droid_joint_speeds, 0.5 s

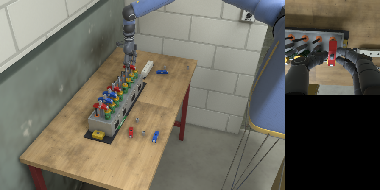R joints 100 34 -125 74 -63 16 -140, 918 -354 180, 0 1 -100, 3 -100 -1, 23, tips 0 -23 176, 15 22 178, -15 22 178. Torso joints 900. Base. Camera 251 1156 1162, 29 -75 -60, -93 -36 0

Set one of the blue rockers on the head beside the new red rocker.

[0.04, 0.01, 0.01, 0.03, -0.03, 0.01, 0.01, 0.79, 0.000, -0.010, 0.000, 0.000, 0.010, 0.000, 0.000, 0.010, 0.000, 0.000, 0.000, 0.000, 0.000]
